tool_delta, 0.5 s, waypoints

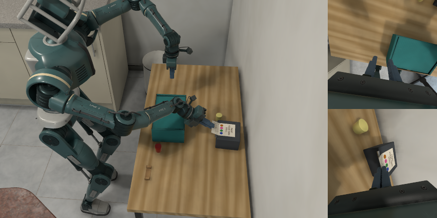R 193 1252 1035, 81 57 -13, 56 -82 -9, 1. L 13 1142 1288, 0 100 1, -9 1 -100, 30. Base. Camera 1346, -2 74 68, 100 3 0

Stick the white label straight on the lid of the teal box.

R500531480501500500499 L501500500500500500500 B500500500
